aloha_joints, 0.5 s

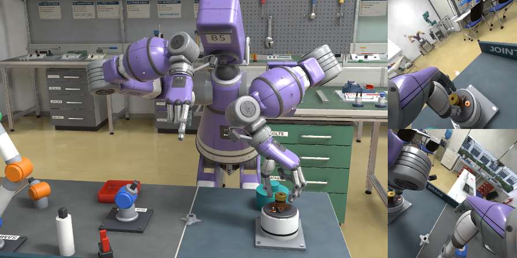R joints 140 36 -76 110 74 -97 70, 530 -80 251, 0 0 -100, 100 0 0, 72, tips 15 -12 123, 15 105 124, 6 44 75, -10 40 66. L joints 150 19 -124 84 91 -95 133, 594 165 111, 0 0 -100, -23 -97 0, 36, tips 15 -21 125, 24 -72 125, 7 -72 125, -10 -40 66. Torso joints 306. Base. Camera 1545 90 558, -95 -14 -29, -14 99 -1
[2.624, 0.327, -2.167, 1.464, 1.585, -1.654, 2.318, 0.38, 0.015, -0.021, 0.125, 0.024, -0.072, 0.125, 0.007, -0.072, 0.125, -0.010, -0.040, 0.066, 2.438, 0.636, -1.319, 1.916, 1.295, -1.690, 1.227, 0.75, 0.015, -0.012, 0.123, 0.015, 0.105, 0.124, 0.006, 0.044, 0.075, -0.010, 0.040, 0.066, 0.306, 0.000, 0.000, 0.000]

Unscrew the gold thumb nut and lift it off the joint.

[2.591, 0.734, -2.016, 1.864, 1.171, -1.212, 1.466, 0.38, 0.015, -0.021, 0.125, 0.024, -0.072, 0.125, 0.007, -0.072, 0.125, -0.010, -0.040, 0.066, 2.437, 0.635, -1.320, 1.916, 1.293, -1.690, 1.228, 0.75, 0.015, -0.012, 0.123, 0.015, 0.106, 0.124, 0.006, 0.044, 0.075, -0.010, 0.041, 0.066, 0.306, 0.000, 0.000, 0.000]
